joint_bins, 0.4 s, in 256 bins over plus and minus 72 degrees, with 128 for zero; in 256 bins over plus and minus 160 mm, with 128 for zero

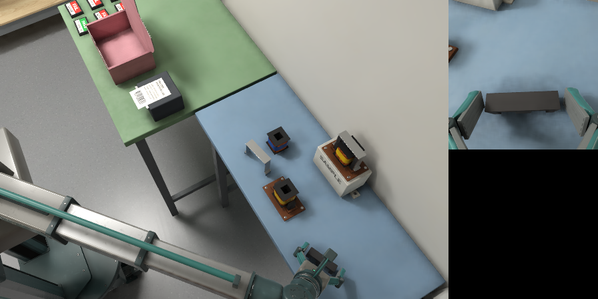R joints 49 88 192 213 48 -75 101, 775 -588 26, 69 29 -66, 38 -92 0, 96. Torso joints 573. Camera 477 -678 1060, 20 43 -88, 87 -49 -4

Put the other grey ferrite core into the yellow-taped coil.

128 128 128 128 128 128 128 148 128
